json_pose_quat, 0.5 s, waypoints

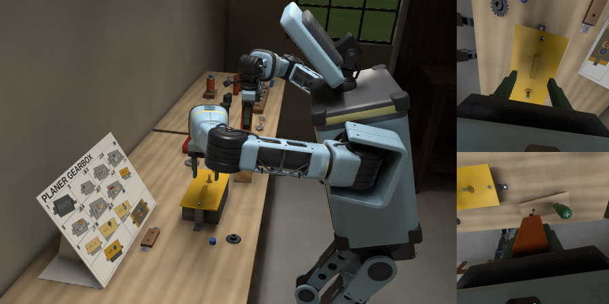R 373 -250 251, 1 1 -100, 12 -99 -1, 42. L 468 37 150, 0 0 -100, 100 -1 0, 62. Base. Camera 231 1200 815, 13 -89 -44, -99 -16 4
{"right": {"position": [0.373, -0.250, 0.251], "rotation": [0.003, -0.998, -0.058, -0.004], "gripper": 0.042}, "left": {"position": [0.468, 0.037, 0.150], "rotation": [0.001, -0.711, -0.703, -0.001], "gripper": 0.062}, "base": [0.000, 0.000, 0.000]}

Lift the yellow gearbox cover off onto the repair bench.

{"right": {"position": [0.372, -0.251, 0.245], "rotation": [0.002, -0.998, -0.058, -0.002], "gripper": 0.032}, "left": {"position": [0.472, 0.034, 0.150], "rotation": [-0.003, -0.711, -0.703, -0.002]}}
